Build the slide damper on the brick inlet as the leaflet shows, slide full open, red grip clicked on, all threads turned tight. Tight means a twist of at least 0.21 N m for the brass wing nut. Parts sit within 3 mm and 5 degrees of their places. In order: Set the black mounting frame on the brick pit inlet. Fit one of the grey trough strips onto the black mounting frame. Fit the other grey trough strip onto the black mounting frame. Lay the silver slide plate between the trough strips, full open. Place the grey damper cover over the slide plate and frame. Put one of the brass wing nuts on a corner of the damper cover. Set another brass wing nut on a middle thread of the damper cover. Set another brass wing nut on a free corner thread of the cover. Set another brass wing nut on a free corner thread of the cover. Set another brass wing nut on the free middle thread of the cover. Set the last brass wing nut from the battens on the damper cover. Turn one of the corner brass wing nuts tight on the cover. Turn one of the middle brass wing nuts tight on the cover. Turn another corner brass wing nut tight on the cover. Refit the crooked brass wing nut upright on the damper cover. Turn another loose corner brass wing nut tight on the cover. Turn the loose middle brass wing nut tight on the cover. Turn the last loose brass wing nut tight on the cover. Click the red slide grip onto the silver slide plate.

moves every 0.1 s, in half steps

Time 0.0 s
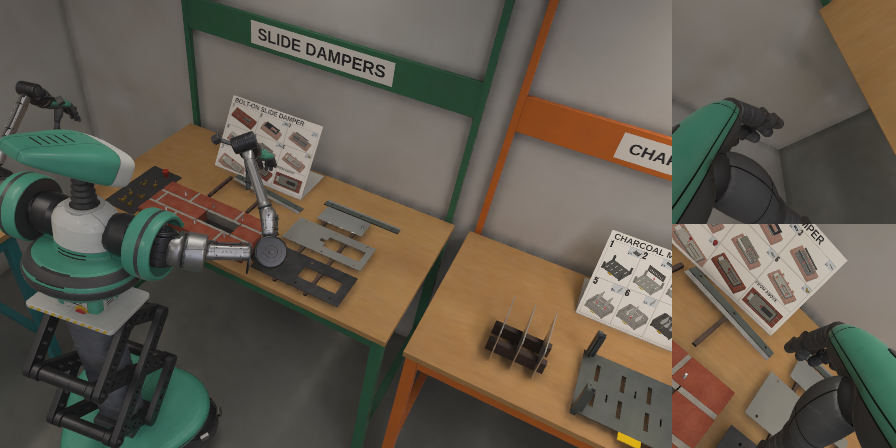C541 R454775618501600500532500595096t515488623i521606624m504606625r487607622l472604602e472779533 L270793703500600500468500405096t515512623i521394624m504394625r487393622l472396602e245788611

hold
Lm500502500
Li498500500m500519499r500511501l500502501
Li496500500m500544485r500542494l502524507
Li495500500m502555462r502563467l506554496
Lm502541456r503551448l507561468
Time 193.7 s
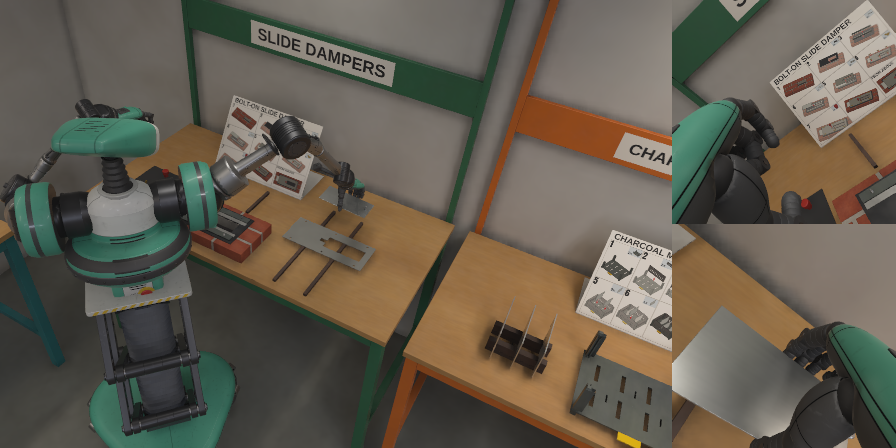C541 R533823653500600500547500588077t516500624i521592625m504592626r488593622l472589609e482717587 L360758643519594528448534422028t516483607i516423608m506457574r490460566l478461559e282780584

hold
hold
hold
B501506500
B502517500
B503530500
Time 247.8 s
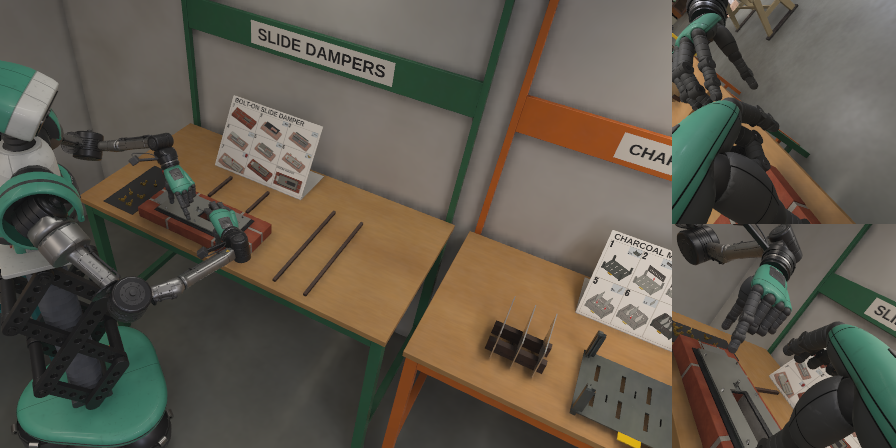C541 R425795576470577557465436568096t515492624i521602625m504603625r487603621l473598605e392769477 L394800602506599490437511577071t515512623i515395623m506457574r490460566l478461559e306783657

L496484524490482499500e474524485
L493482533488476498500e466528482
L490484547487468500500e457532479
L485488561487464500500e450534474
L476490574487458500500e441532469
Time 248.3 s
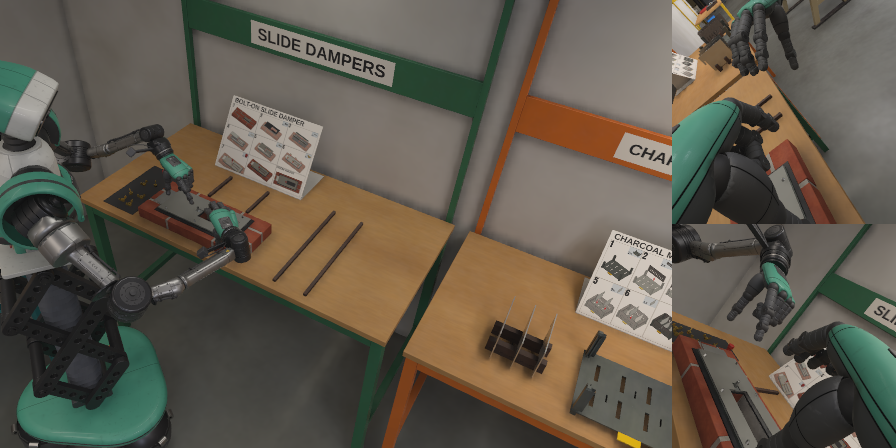C541 R425795576470577557465436568096t515492624i521602625m504603625r487603621l473598605e392769477 L391796614511598481419520555071t515512623i515395623m506456574r490460566l478461559e296791652

L466496588489454502500e433532466
L455504601490450505500e428528464
L441512609491446507500e424522463
L427516614494442511500e420516462
L411518615497442514500e418508461
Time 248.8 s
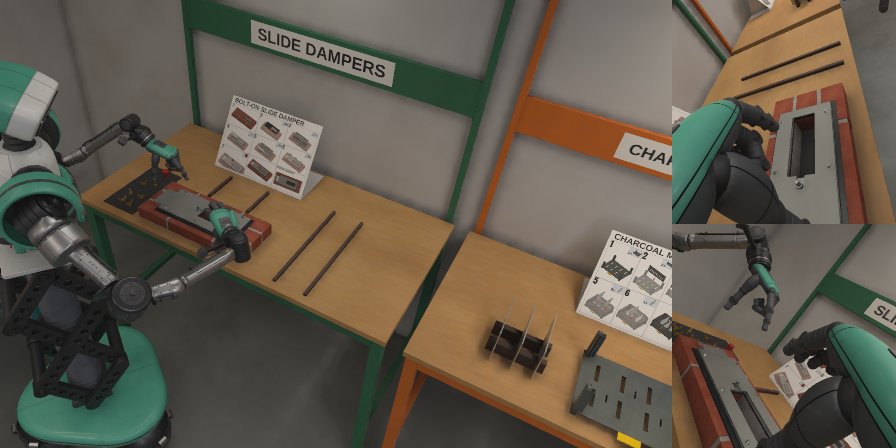C541 R425795576470577557465436568096t515492624i521602625m504603625r487603621l473598605e392769477 L376798642516597480402518508071t515512623i515395623m506456574r490460566l478461559e276798642

L399518613501442515500e418500461
L391518606505444516500e419494464
L388514599509446518500
L388510586511450518500
L392502573511456517500e436480471
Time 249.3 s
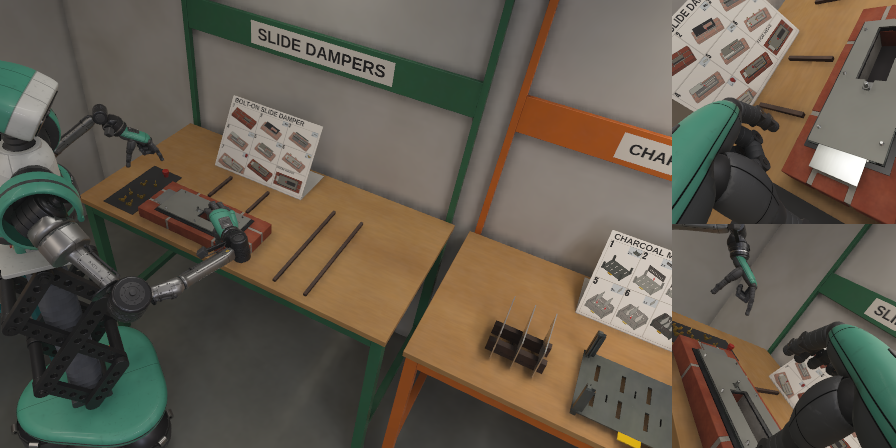C541 R425795576470577557465436568096t515492624i521602625m504603625r487603621l473598605e392769477 L347802668510599491408505461071t515512623i515395623m506456574r490460566l478461559e256796631

L401498561509462516500e443476476
L413494548510468514500e453478482
L431494535509476511500e465482486
L452496524507484509500e475486492
L471494515504490506500
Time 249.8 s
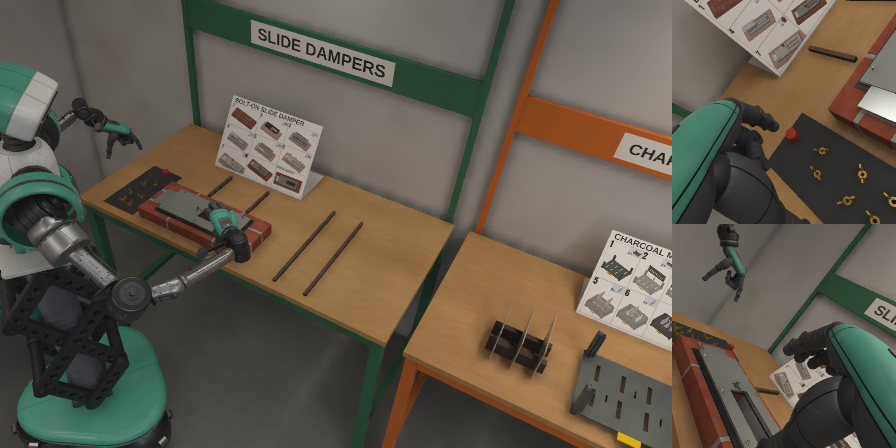C541 R425795576470577557465436568096t515492624i521602625m504603625r487603621l473598605e392769477 L328800678501600500419501441071t515512623i515395623m506456574r490460566l478461559e244791626

hold
L497500501501498503500
hold
hold
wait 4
L500502500t500498501i500501501
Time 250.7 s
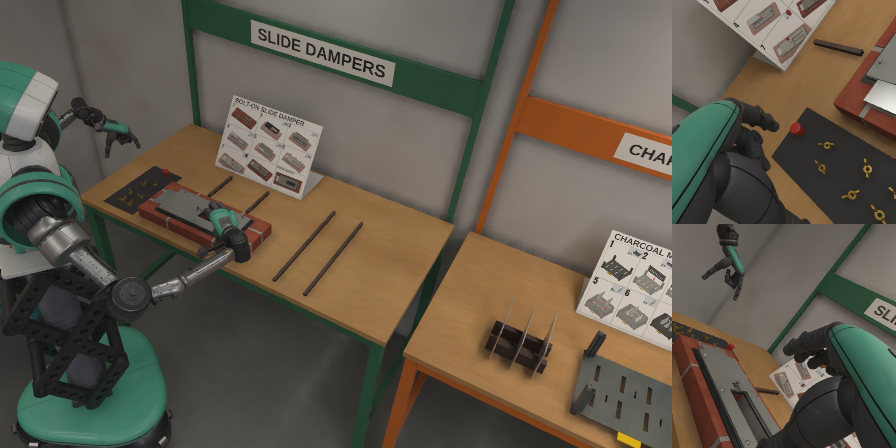C541 R425795576470577557465436568096t515492624i521602625m504603625r487603621l473598605e392769477 L327800679500600500420500440071t515512623i515395623m506456574r490460566l478461559e244791626

L500514500t500489501i500513502
L500532500t500485501i500518497
L500558500t500487498i500515496
L498574499t500490493i500510489
L499566497t500489486i501511486
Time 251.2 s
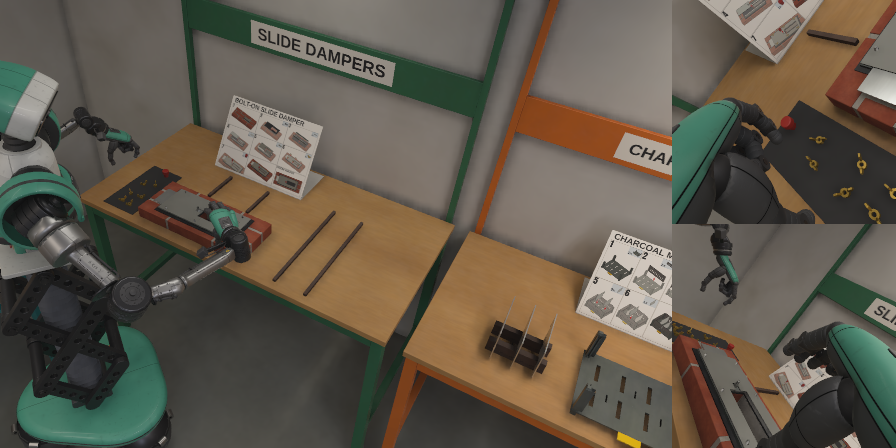C541 R425795576470577557465436568096t515492624i521602625m504603625r487603621l473598605e392769477 L327811679500600500420500440044t515495622i515415619m506456574r490460566l478461559e242792620

L499546497t501489485i502511488
L500522500t501489489i502510494
Lt501488495i501509499
L500500500i500505500
Lt500497499i500504499
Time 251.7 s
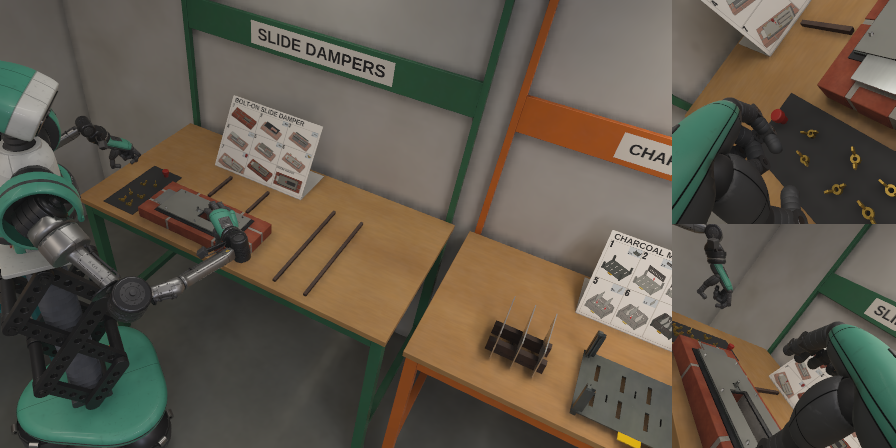C541 R425795576470577557465436568096t515492624i521602625m504603625r487603621l473598605e392769477 L327818679500600500420500440018t517477607i517431608m506456574r490460566l478461559e242792617

Li500502500
Lt500501500i500502500
Lt501497500
Lt501500500
Lt501497499i501504499m500500499r500500499l501500499
Lt500500499i500501500m500499500r500500501l501500500
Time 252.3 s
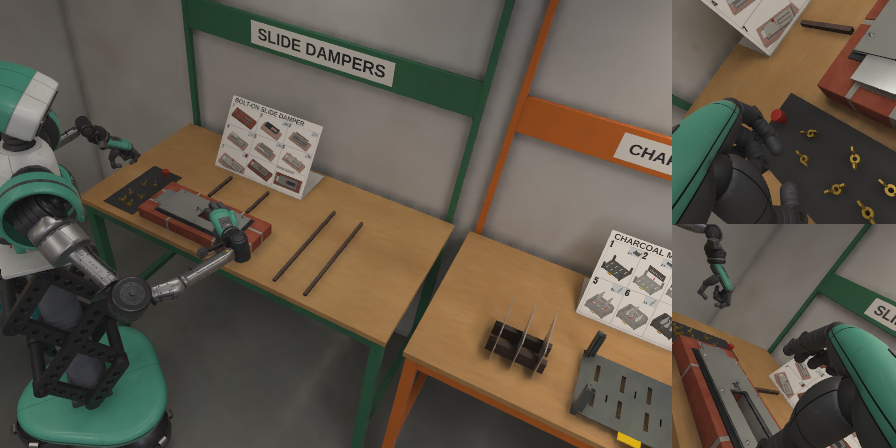C541 R425795576470577557465436568096t515492624i521602625m504603625r487603621l473598605e392769477 L327818679500600500420500440015t517475606i517434608m506457574r490460566l479461559e242792617

Lt500496499i501503499m500500499r500500499l500500499
Lt500499500i500498500m500500501r500500501l500500501
L500504500t500499501
L500516500500502500500
L500538500500504500500
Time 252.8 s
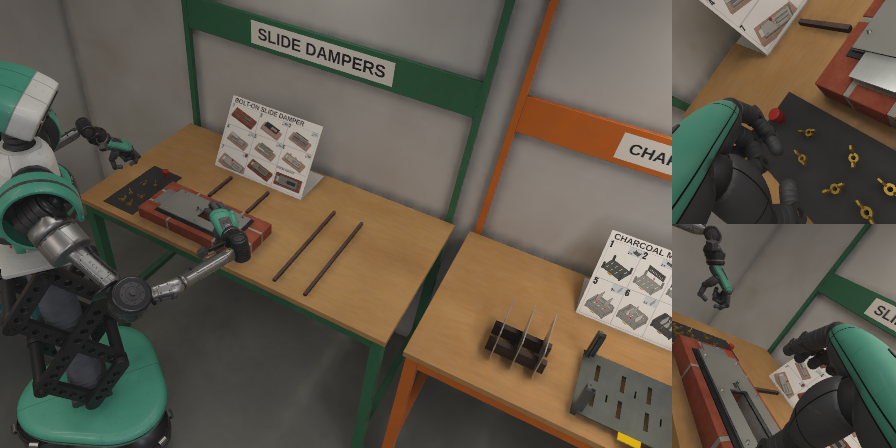C541 R425795576470577557465436568096t515492624i521602625m504603625r487603621l473598605e392769477 L327820679500600500420500440013t517473606i518433608m506456575r490460566l479461560e242792616

L498562499500506500500
L498578499500506500500
L498584499500506500500
L498574499500506500500
L498552499501504498500
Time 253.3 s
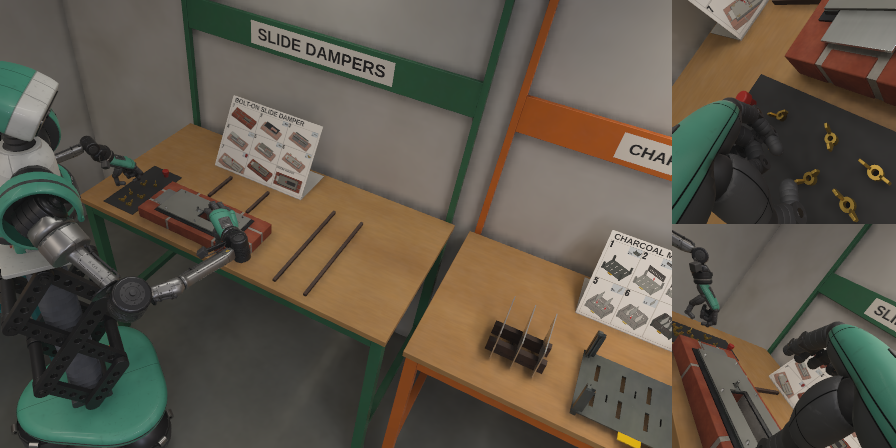C541 R425795576470577557465436568096t515492624i521602625m504603625r487603621l473598605e392769477 L326840679499600500417499445013t517473607i518433608m506456575r490460567l479461560e241792613

L498530499501502498500
hold
hold
hold
L500510500500502500500
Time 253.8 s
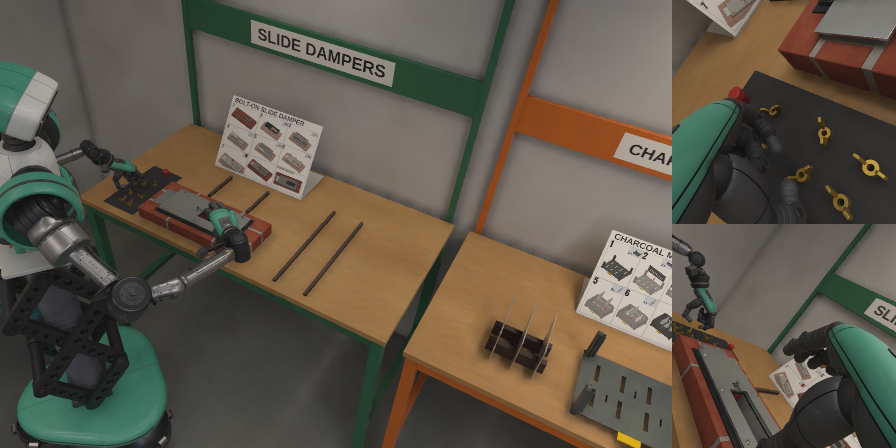C541 R425795576470577557465436568096t515492624i521602625m504603625r487603621l473598605e392769477 L326842679500600500416500445013t517473607i518433608m506456575r490460567l479461560e241792612

L501524503500504500500
L501534503500504500500
L499536502500504500500
L500528500
L501518498
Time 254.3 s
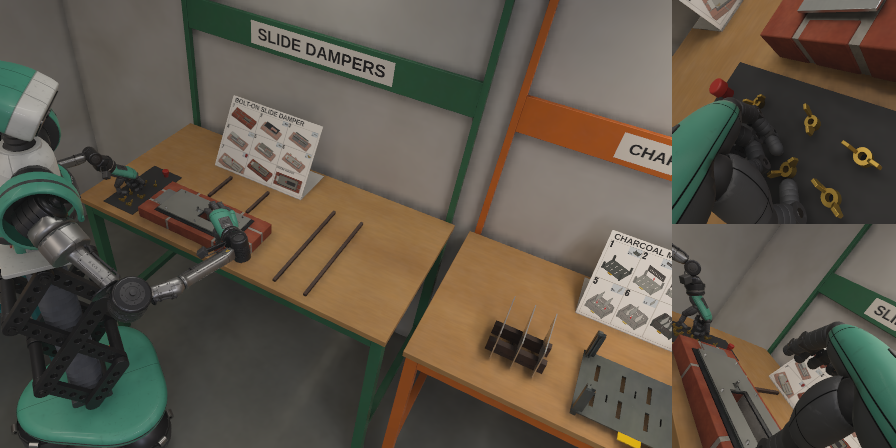C541 R425795576470577557465436568096t515492624i521602625m504603625r487603621l473598605e392769477 L326850679500600500414500448013t517473607i518433608m506456575r490460567l479461560e242793613

L501510498
hold
L500500500
hold
Li499500501
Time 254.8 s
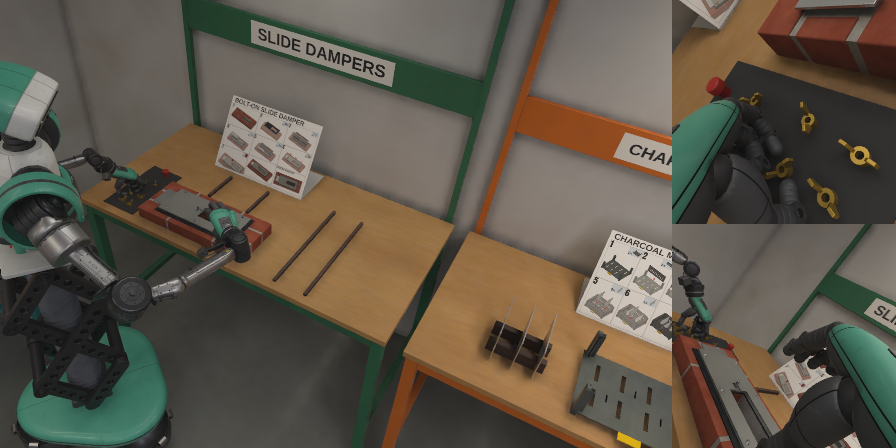C541 R425795576470577557465436568096t515492624i521602625m504603625r487603621l473598605e392769477 L327851679500600500415500448013t517473607i518433607m506456575r490460567l479461560e242793613

L497500501
hold
L497502501
Lt500497500i500503500
Lt500495500i500505500
